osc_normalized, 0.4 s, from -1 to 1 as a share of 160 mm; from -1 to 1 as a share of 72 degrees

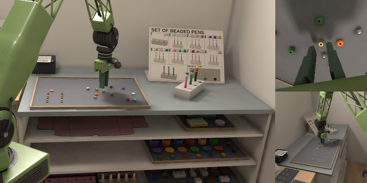R 751 6 35, 1 0 -100, -100 0 -1, 24. Base. Camera -543 -702 579, 86 36 -35, 41 -91 8

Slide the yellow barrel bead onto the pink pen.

[0.004, -0.001, -0.121, 0.000, 0.000, 0.000, 0.54, 0.000, 0.000, 0.000]
